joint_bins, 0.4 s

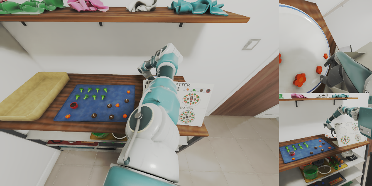R joints 56 97 -107 63 102 -88 121, 79 -663 40, -8 39 -92, -98 -21 0, 19, tips 14 23 124, 15 70 125, 7 45 64, -10 43 56, -23 42 52. Torso joints 781. Base. Head -76 48. Camera 70 -84 641, 16 -65 -75, -97 -24 0

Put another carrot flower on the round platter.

137 118 162 120 75 107 93 64 129 128 128 128 129 128 128 128 134 128 126 133 129 127 131 128 128 128 128 128 128
